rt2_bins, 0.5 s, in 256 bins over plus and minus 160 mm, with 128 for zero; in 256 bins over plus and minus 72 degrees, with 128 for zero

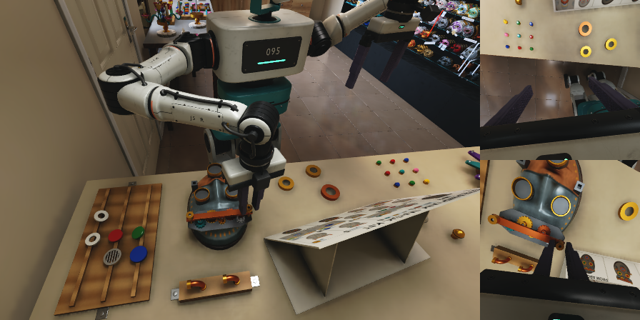R 505 -221 121, 0 0 -100, -2 100 0, 25. L 330 240 313, 0 0 -100, 0 -100 0, 128. Base. Camera 791 -383 610, -65 29 -70, 38 93 4

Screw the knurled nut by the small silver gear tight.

0 128 128 128 128 128 176 234 128 128 128 128 128 128 0 128 128 128
